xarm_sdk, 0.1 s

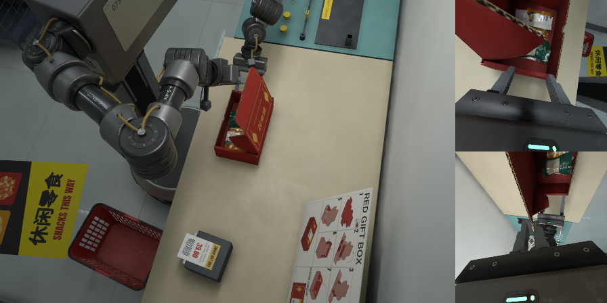R 417 4 307, 25 53 -81, -89 -19 -41, 12. L 384 108 85, 12 -53 -84, -98 -22 0, 65. Base. Camera 776 -540 1288, -26 31 -91, 88 47 -9
right.set_servo_cartesian([417.2, 4.5, 307.0, -153.1, 25.3, -65.5])
right.set_gripper_position(90)
left.set_servo_cartesian([383.6, 108.0, 84.7, -180.0, -33.2, -77.5])
left.set_gripper_position(505)
base.move(0.0, 0.0, 0.0)

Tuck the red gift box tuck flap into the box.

right.set_servo_cartesian([420.4, 5.3, 305.9, -153.2, 25.3, -65.6])
left.set_servo_cartesian([384.2, 109.4, 75.2, -179.9, -32.0, -77.3])
left.set_gripper_position(507)
